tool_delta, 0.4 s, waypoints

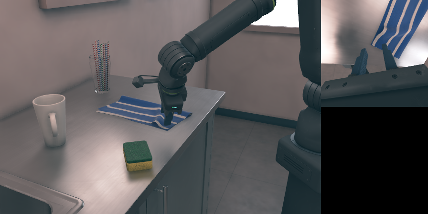R 15 385 842, -10 88 46, -19 -47 86, 36. Camera 446, 0 39 92, 100 0 0

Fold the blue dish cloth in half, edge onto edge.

R505507494501501496500
